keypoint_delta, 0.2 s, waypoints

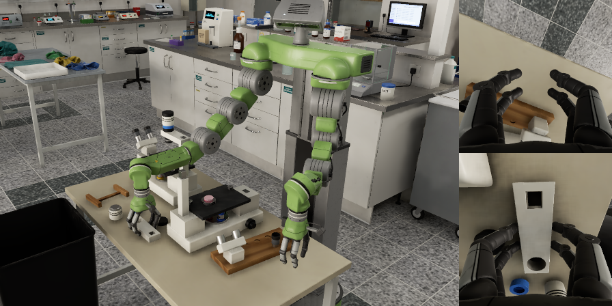R -320 958 1487, 0 100 0, -78 0 -63, 50, tips 19 -33 147, 18 33 147, -18 33 147, -18 -34 146. L 223 869 1190, 0 100 0, -52 0 -86, 45, tips 18 31 147, 18 -30 147, -18 -31 147, -18 31 147. Base. Camera 976, 1 39 92, 100 -2 0

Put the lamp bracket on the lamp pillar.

R500500500478500482522500518t500516497i500478495m500478495r500521495 L500500500498500496502500504t500500500i500500500m500500500r500500500
